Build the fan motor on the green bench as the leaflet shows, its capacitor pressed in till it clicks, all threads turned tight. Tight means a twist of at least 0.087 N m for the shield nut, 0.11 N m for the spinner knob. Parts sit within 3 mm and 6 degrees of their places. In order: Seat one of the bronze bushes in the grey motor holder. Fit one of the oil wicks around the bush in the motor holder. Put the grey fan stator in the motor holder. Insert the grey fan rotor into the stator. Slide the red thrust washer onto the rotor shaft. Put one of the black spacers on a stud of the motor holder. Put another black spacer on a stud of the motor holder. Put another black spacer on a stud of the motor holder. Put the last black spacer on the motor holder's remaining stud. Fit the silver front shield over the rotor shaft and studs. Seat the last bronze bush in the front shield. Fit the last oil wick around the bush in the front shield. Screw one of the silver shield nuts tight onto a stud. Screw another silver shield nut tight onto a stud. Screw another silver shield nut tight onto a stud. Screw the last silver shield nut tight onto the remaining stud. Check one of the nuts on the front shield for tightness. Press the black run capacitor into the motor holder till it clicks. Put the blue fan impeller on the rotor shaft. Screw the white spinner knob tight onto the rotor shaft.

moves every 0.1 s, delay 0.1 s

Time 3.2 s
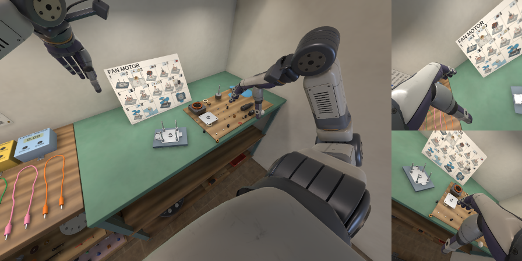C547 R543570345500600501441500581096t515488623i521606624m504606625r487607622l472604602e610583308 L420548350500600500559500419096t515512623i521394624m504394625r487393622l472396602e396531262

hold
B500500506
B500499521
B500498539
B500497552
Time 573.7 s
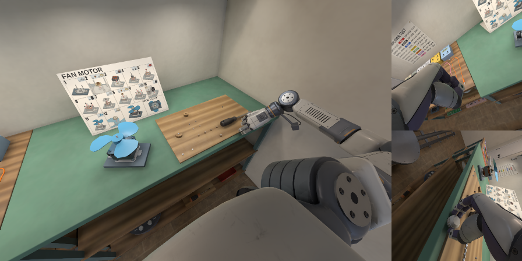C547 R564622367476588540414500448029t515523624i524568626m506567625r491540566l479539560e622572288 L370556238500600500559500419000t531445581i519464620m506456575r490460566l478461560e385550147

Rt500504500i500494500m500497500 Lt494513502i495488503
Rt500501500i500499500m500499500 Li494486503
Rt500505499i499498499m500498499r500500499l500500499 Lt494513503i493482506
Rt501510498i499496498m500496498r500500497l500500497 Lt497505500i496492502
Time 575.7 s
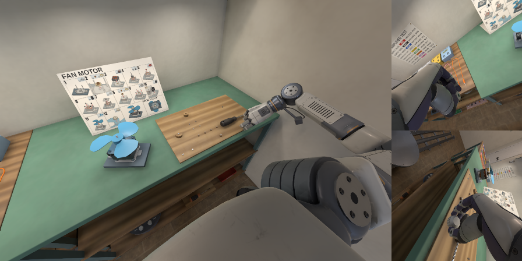C547 R562613367474589539416500445023t515525624i524563625m506564625r490541557l478542552e622571289 L370554239499600501557502418000t521456581i517449623m506456575r490460566l478461560e384550148

R447463489496483497500e488478541 L518498541512519506500
R441471487496481496500e484473546 L523504553516524507500
R437477485495480496500e479470549 L526508561518528506500
R436481484495479495500 L527511565520530505500
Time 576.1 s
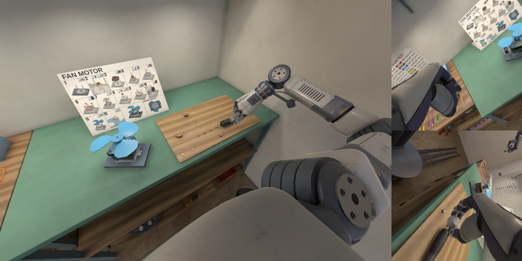C547 R544599362472591529429500429023t515525624i524563625m506564625r490542556l478542551e618564303 L376553254493599515537517409000t521456581i517449623m506456575r490460566l478461560e381549152

R434483484496479495500 L526513566522531503500
R434485485497479495500 L525515566523530501500
R434487485497479495500 L524517566523530498500
R434487485497479495500e441461548 L525519566522530496500
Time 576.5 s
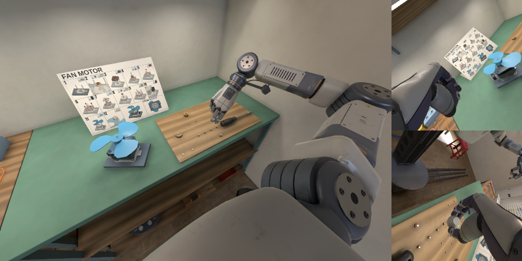C547 R520592356472595516451500413023t515525624i524563625m506564625r490542556l478542551e606550323 L387557279500591542499542409000t521456581i517449623m506456575r490460566l478461560e376551160

R435489485497479494500e435464543 L523522565521529495500
R435489485498480494500e430467537 L521526564520528493500
R434490483499479494500e423473532 L521531564519527492500
R433491483499479495500e418476525 L519539560517525491500
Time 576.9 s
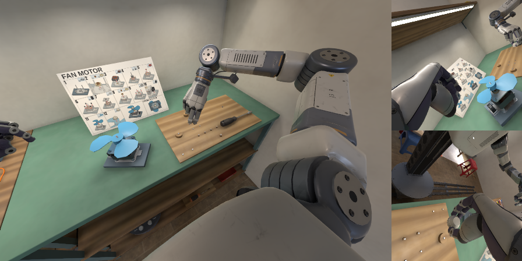C547 R495588350477597505476500403023t515525624i524563625m506564625r490542556l478542551e582536340 L397564304525577559470564429000t521456581i517449623m506456575r490460566l478461560e369560180

R432492483500479494500 L516547550514522491500
R432492484500479494500 L512549536511517493500e523563552
R432492482501478494500 L508544520507511495500e523549533
R433493482501479494500 L503533508504505497500
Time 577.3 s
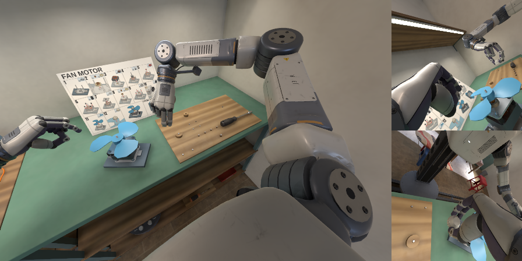C547 R470585343485599499504500400023t515525624i524563625m506564625r490542556l478542551e549529348 L405579323552561560461579453000t521456581i517449623m506456575r490460566l478461560e373585206

R433494481502479494500e406499484 L500523501502502499500
R433496482502479494500e406505474 L500515500
R435498483503479495500e408509465 L500509500
R443502485503482496500e419514461 L500505500
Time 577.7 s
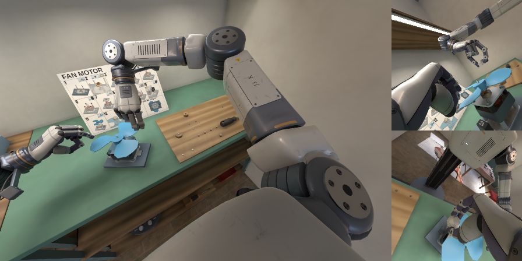C547 R445582337494600497532499405023t515525624i524563625m506564625r490542556l478542551e514528343 L405590326556557560461582458000t521456581i517449623m506456575r490460566l478461560e378595210

R456504488503486497500
R471507492502491498500
R484509496501495499500
R493510499501497499500e488512492
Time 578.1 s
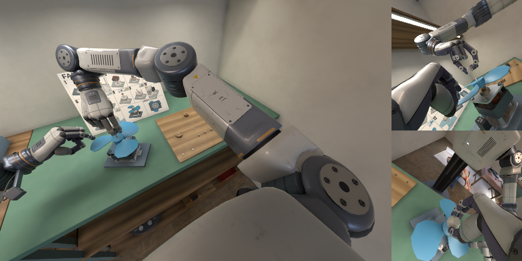C547 R427584332499600499550500413023t515525624i524563625m506564625r490542556l478542551e488534330 L406591326556557560461582458000t521456581i517449623m506456575r490460566l478461560e378595210

R498508500e497511499
R499505500501500500500
hold
hold
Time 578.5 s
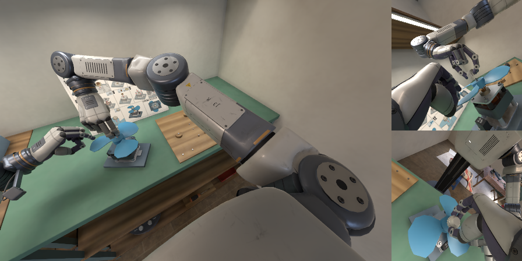C547 R425587332500600500552500414023t515525624i524563625m506564625r490542556l478542551e485538328 L406591326556557560461582458000t521456581i517449623m506456575r490460566l478461560e378595210

hold
R501502499 L500503500
R501505498 L500505500
R501506498e502506504 L500509500
R500505500e501509503 L499510500
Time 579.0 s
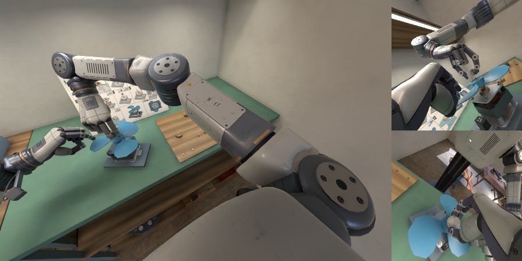C547 R425587331500600500551500414023t515525624i524563625m506564625r490542556l478542551e485538329 L406592326556557560461582458000t521456581i517449623m506456575r490460566l478461560e378595210

R500504500e500510503 L499510499
R500504500 L499508499
R500504500 L500506500
R500505500 L500505500
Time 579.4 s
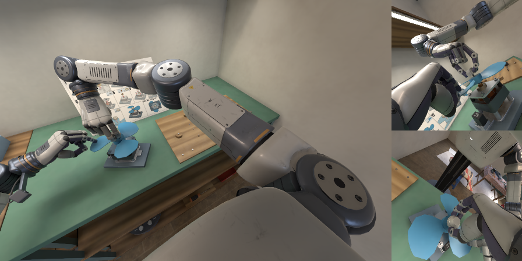C547 R425589331500600500551500414023t515525624i524563625m506564625r490542556l478542551e486542330 L405595325556557560461582458000t521456581i517449623m506456575r490460566l478461560e379597209

R500505500
R500504500500501500500 L499502500
R500501500500506500500
R500501500500513500500
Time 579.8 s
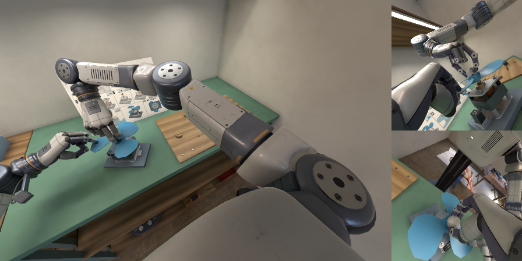C547 R425591331500600500551500414023t515525624i524563625m506564625r490542556l478542551e486542330 L405597326556557560461582458000t521456581i517449623m506456575r490460566l478461560e379598210

R500501501500527500500
R500501501500540500500
R500501501499552500500
R500501500499560500500e559498534
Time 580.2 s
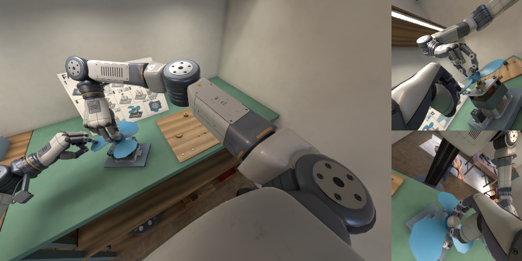C547 R425591331500600501523501403023t514525624i524563625m506564625r490542556l478542551e493543336 L405597326556557560461582458000t521456581i517449623m506456575r490460566l478461560e380598210

R500501500499563500500
R500501500500563500500e560481521
R500501500500562500500t503512497m500495498r499501500l500500499
R500501500500559500500 L500500500
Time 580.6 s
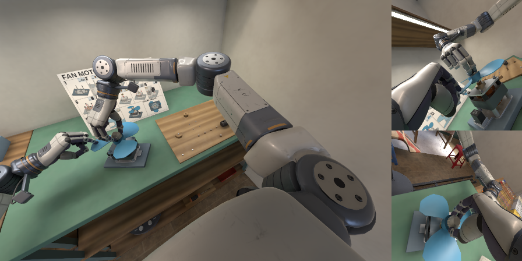C547 R425591331501600500447501415023t514525624i524563625m506564625r490542556l478542551e515540346 L405597326556557560461582458000t521456581i517449623m506456575r490460566l478461560e379598210

R500501500499553501500e529459497
R500501500500547501500
R500501500500543501500
R499501499500540500500e489438469
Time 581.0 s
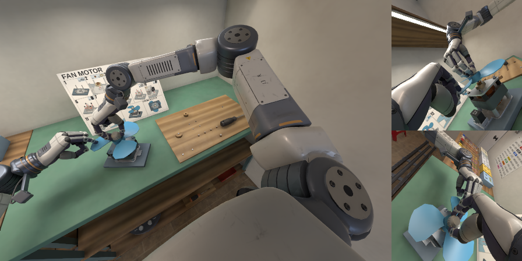C547 R425591331500600500405500469023t515526624i524564625m506564625r490543556l478542551e526525346 L405596326556557560461582458000t521456581i517449623m506456575r490460566l478461560e379598209

R499501500500538500500
R499501500500537499500
R500501500501537500500e468450449
R500501501501538500500e473470462
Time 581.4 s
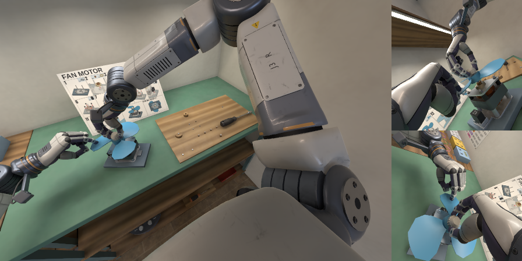C547 R425591331500600499402500519023t515526624i524564625m506564625r490543556l478542551e520502332 L405597326556557560461582458000t521456581i517449623m506456575r490460566l478461560e379598210

R500502501500539500500e481491482
R500502501500541500500e484506497
R499502501500549499500e480519507
R499502500500557499500e472531512
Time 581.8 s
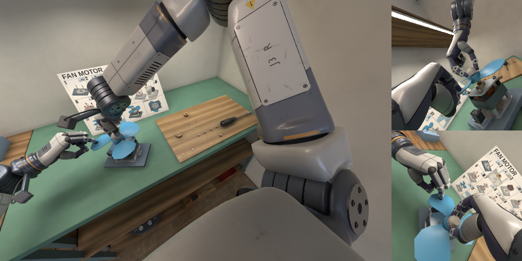C547 R425591331499600499423500564023t515526624i524564625m506564625r490543556l478542551e512496323 L405596326556557560461582458000t521456581i517449623m506456575r490460566l478461560e379598210

R499502500500562499500e465542514
R500502500500564499500e462550514
R501502500500564499500e459546504
R501502500499563498500
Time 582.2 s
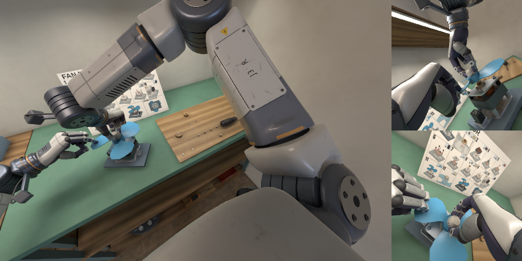C547 R425591332498600500488500599023t515526624i524564625m506564625r490543556l478542551e502509328 L405596326556557560461582458000t521456581i517449623m506456575r490460566l478461560e379598210

R500502499499558498500e464539492
R500502498499552498500e472546498
R501502499499534499500
R501502500499516499500
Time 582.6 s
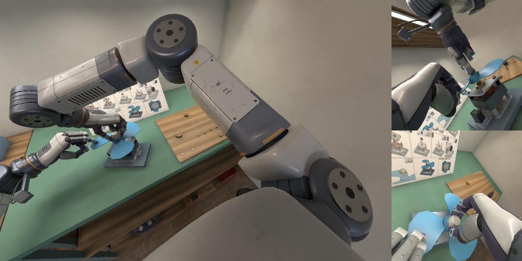C547 R425591332499600501560500580023t515526624i524564625m506564625r490543556l478542551e489524327 L405596326556557560461582458000t521456581i517449623m506456575r490460566l478461560e379598210

hold
R501502499 Li498502499
hold
Rt502510498i499495499m500496499
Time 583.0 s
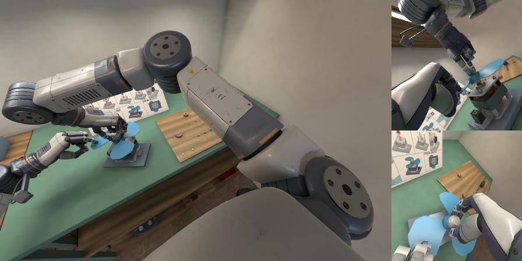C547 R425591332499600501571500571023t515526624i524564625m506564625r490543556l478542551e486528327 L405596326556557560461582458000t521456581i517449623m506456575r490460566l478461560e379598210

R500501500t501504500i500498500m500498500e501506503
R500500499499498500500t500499500i500501500m500501500e501509505 Li498502499
R499499499499487500500t500497500i500503500m500503500e506508509 Li498503498
R499498499499472499500t500496500i500505500m500505500 Li498505497
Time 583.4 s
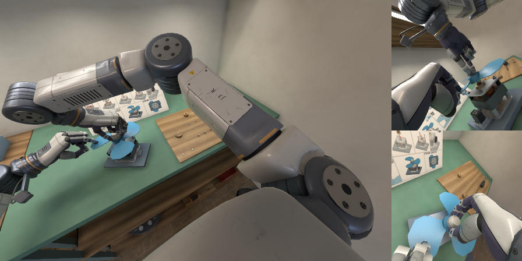C547 R425591332499600501570500571025t515524624i524564626m506564625r490543556l478542551e487529327 L405596326556557560461582458000t521456581i517449623m506456575r490460566l478461560e379598210

R499498500500455500500t500495500i500508500m500508500r500500503l500499501 Li498507497
R500498500500444500500t500498500m500506500r500499504l501498505 Li499508496
R500498500500437501500t500501500i500504500r500498507l501499504e544487525 Li500508496
R500499500500435500500t500501500l501499506 Li501508496
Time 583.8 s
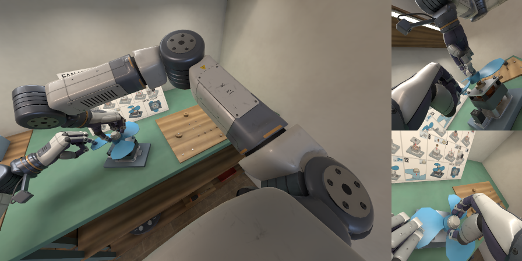C547 R424590331500600500527500596037t515520624i524572626m506572625r490542558l478540552e495527333 L405596326556557560461582458000t521456581i518453621m506456575r490460566l478461560e379598210

R500500499500434501500t500501500r500500503e554498527 Li499509496
R501500499499434500500r500500502l500499504 Li498503498
R501500500499436501500r500500502l500500502e553512523 Li500505498
R500500501499440501500 Li498505498
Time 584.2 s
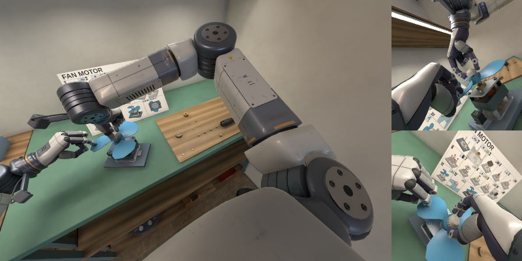C547 R424590331501600500445500584037t515521624i524573626m506573625r490541564l478539558e514526343 L405596326556557560461582459000t521456581i521458619m506456575r490460566l478461560e379598210

R500500501499445501500l501500501 Li500507498
R500499501499450501500r500499501 Li500506498
R500500502499454501500 Li500507497
R499500502499455501500e506521505 L501505500499501500500i497505498
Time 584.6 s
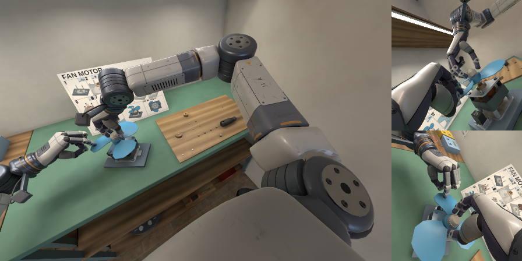C547 R425590331501600501403501524037t515521624i524573626m506573625r490541565l479539559e528533349 L405596326556557560461582459000t521456581i522459620m506456575r490460566l478461560e379597210

R499501502499455501500e497520503 Li497506498
R499500501499454501500 L500505501i498505499
R500500501499451501500 Li498505498
R500501501500447500500 L501505501i499506497
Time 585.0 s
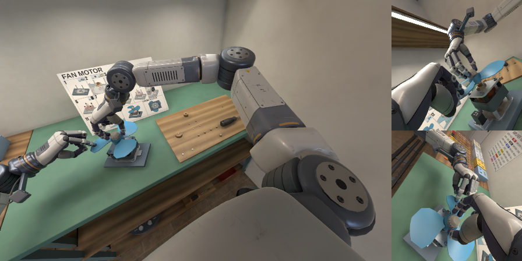C547 R425590331500600500406500467037t515521624i524573626m506573625r490540566l479539560e528541350 L405595325557557560461582458000t521456581i521461621m506456575r490460566l478461560e379597210

R500501501500441500500e456521490 Li500507496
R499501501500437500500 Li502507497e500500499
R499501500500434501500e439503475 Li501503498
R499502500500434500500 Li501504498e499504500
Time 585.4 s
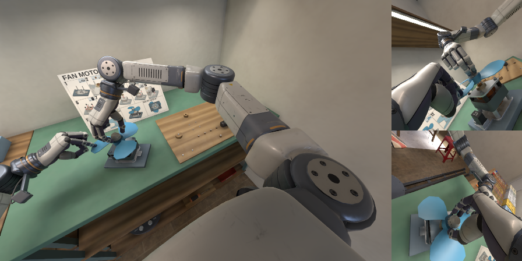C547 R425591331500600500452500412037t515521624i524573626m506573625r490540566l479539560e513551347 L405597325557557559461582458000t521456581i519462621m506456575r490460566l478461560e379598210

R499499501500441500500 Lt500499500i500503498
R500499501500453499500 Li499502498
R501502500501463500500
R500501501502470500500e474483478 Li500503499
